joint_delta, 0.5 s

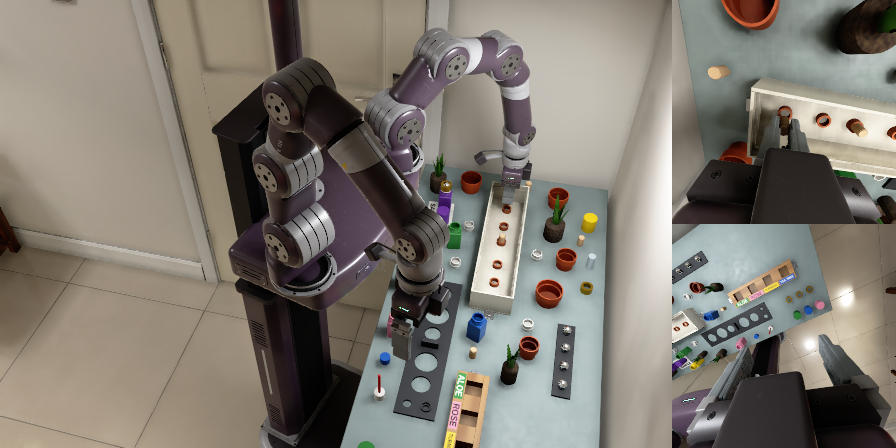R joints 13 -3 7 123 0 52 -13, 328 -249 1229, 0 0 -100, 0 -100 0, 94. L joints 61 46 51 68 0 16 -46, 240 518 857, 0 0 -100, 26 -96 0, 15. Torso joints 853. Base. Camera 622 -917 2210, -39 59 -71, 86 51 -5

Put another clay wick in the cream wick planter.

R500500500500499500501500 L500516501489500490500497 B500500500
